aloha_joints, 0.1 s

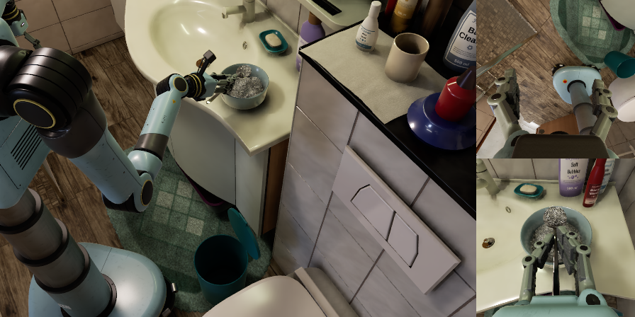R joints 2 7 95 -38 -46 -128, 552 -398 904, 75 -51 -43, -57 -82 -2, 5. L joints 26 0 89 0 -114 0, 501 241 914, 0 0 -100, 0 -100 0, 104. Torso joints 534. Camera -391 -639 1827, 58 13 -81, 23 -97 0
[0.462, 0.000, 1.545, 0.000, -1.994, 0.001, 1.00, 0.038, 0.117, 1.660, -0.670, -0.810, -2.228, 0.05, 0.534]

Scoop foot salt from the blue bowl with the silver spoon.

[0.462, 0.000, 1.545, 0.000, -1.994, 0.001, 1.00, 0.038, 0.118, 1.659, -0.670, -0.811, -2.229, 0.00, 0.534]
